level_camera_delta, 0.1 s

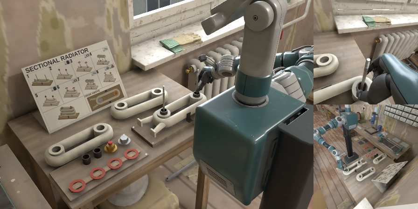R 175 830 1279, -47 88 3, 4 -1 100, 27, tips 14 17 125, 15 74 126, 7 44 65, -10 42 58, -22 41 52. Base. Camera 941, -1 59 81, 100 1 0

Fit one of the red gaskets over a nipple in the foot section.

R499451499500500500520t501487500i500515500m500500506r500499505l501499504 B500500500
